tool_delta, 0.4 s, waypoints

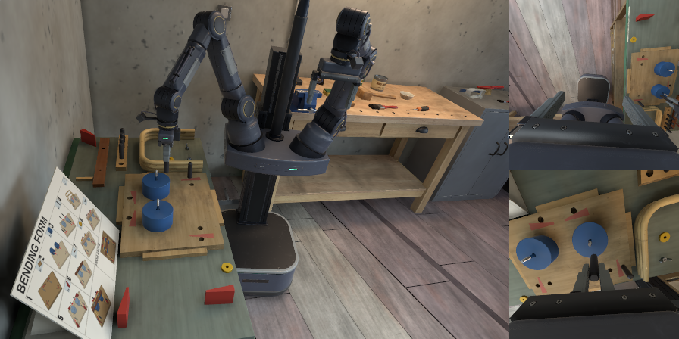R -212 674 1055, 0 100 1, -11 -1 99, 17. L 280 342 955, 0 100 0, -100 0 -9, 110. Base. Camera 1601, 9 54 84, 99 -16 0

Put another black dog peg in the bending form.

R427375499501500481483 L500500500 B500500500
